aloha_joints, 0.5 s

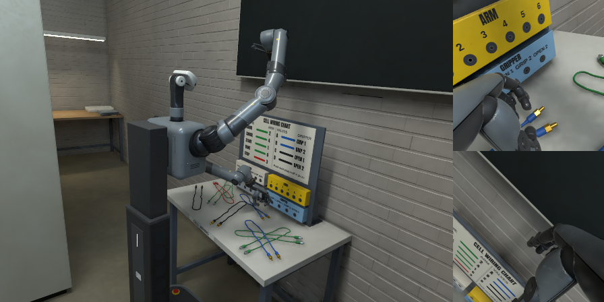R joints 120 56 -48 50 -106 112 -161, 552 -178 775, 0 0 -100, 100 0 0, 96, tips 17 -13 122, 29 106 123, 6 107 125, -18 107 121. L joints 45 7 -73 79 25 -50 62, 482 -230 70, -19 -25 -95, -86 51 4, 13, tips 17 -26 108, 26 -67 109, 6 -43 75, -13 -40 67. Torso joints 746. Base. Camera -753 -1060 807, 71 65 -27, 68 -73 6
[0.784, 0.115, -1.276, 1.382, 0.436, -0.869, 1.075, 0.14, 0.017, -0.026, 0.108, 0.026, -0.067, 0.109, 0.006, -0.043, 0.075, -0.013, -0.040, 0.067, 2.102, 0.971, -0.838, 0.867, -1.849, 1.947, -2.816, 1.00, 0.017, -0.013, 0.122, 0.029, 0.106, 0.123, 0.006, 0.107, 0.125, -0.018, 0.107, 0.121, 0.746, 0.000, 0.000, 0.000]

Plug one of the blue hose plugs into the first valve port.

[0.753, 0.100, -1.293, 1.338, 0.373, -0.809, 1.088, 0.14, 0.017, -0.026, 0.108, 0.026, -0.067, 0.109, 0.006, -0.044, 0.075, -0.013, -0.040, 0.066, 2.102, 0.971, -0.838, 0.866, -1.849, 1.947, -2.816, 1.00, 0.017, -0.013, 0.122, 0.029, 0.106, 0.124, 0.006, 0.107, 0.125, -0.018, 0.107, 0.121, 0.746, 0.000, 0.000, 0.000]
